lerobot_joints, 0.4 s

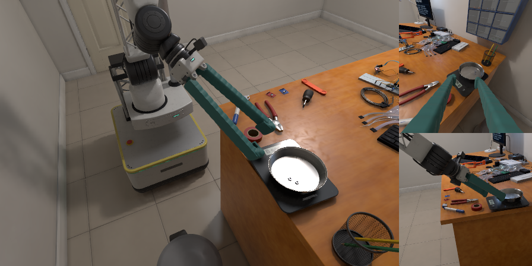R joints 0 7 127 85 29 68, 837 200 92, 60 48 -64, 63 -77 0, 82. Torso joints 102. Camera 1208 -109 589, -67 23 -71, 39 92 -7
{"j1.pos": -0.1, "j2.pos": 6.9, "j3.pos": 127.4, "j4.pos": 85.2, "j5.pos": 29.1, "j6.pos": 67.9, "grip.pos": 43, "t1.pos": 102.4}

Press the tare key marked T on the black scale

{"j1.pos": -0.1, "j2.pos": 8.6, "j3.pos": 130.0, "j4.pos": 93.5, "j5.pos": 28.9, "j6.pos": 58.7, "grip.pos": 13, "t1.pos": 102.4}
